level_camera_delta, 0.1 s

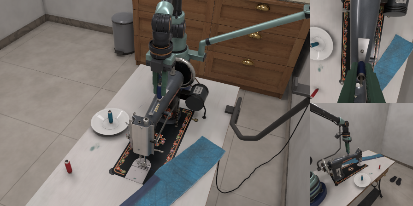R 21 563 708, 0 100 0, 93 0 -38, 15. Camera 789, 1 66 75, 100 -1 0

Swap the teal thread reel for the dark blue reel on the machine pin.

R500502500500500500530
